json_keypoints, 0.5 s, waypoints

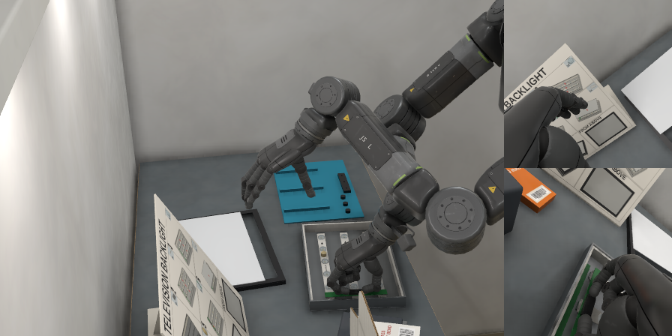R 406 71 811, -2 2 -100, 100 -7 -2, 14, tips 17 27 106, 18 66 106, 6 45 63, -10 43 55, -22 42 51. L 551 65 1054, 0 0 -100, -100 0 0, 96, tips 15 12 123, 21 -106 124, 4 -106 125, -13 -107 122, -28 -104 102. Base. Camera 685 1439 1827, -5 -89 -46, -99 9 -5
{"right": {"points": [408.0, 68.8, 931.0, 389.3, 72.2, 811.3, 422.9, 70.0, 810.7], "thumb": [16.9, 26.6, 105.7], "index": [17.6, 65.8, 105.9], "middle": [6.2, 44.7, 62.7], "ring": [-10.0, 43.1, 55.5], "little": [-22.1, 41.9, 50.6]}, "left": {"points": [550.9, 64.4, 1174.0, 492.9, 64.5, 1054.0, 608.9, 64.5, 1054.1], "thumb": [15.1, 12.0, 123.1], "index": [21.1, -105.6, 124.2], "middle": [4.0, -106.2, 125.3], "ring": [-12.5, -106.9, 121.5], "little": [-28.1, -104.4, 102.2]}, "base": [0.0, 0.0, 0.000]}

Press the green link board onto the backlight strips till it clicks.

{"right": {"points": [408.7, 65.6, 931.3, 385.0, 67.2, 812.1, 423.8, 64.5, 810.7], "thumb": [16.3, 22.5, 106.1], "index": [17.6, 68.5, 106.0], "ring": [-10.1, 43.3, 55.2], "little": [-21.7, 41.9, 50.7]}, "left": {"points": [553.8, 65.1, 1172.8, 495.5, 65.2, 1053.0, 611.5, 65.2, 1052.7]}}
